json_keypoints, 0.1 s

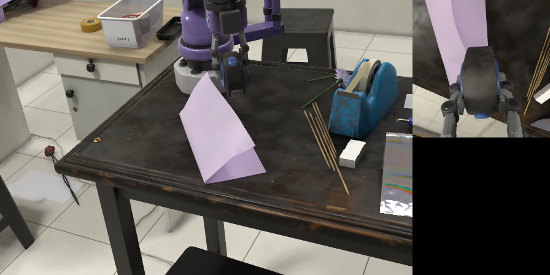R 241 -31 136, 0 1 -100, 16 99 1, 31. Camera 1112 -337 572, -82 23 -53, 33 94 -10
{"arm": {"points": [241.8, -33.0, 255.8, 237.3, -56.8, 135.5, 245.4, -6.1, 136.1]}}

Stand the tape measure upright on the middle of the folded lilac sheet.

{"arm": {"points": [245.2, -72.4, 247.4, 242.4, -92.0, 127.4, 247.8, -52.5, 127.4]}}
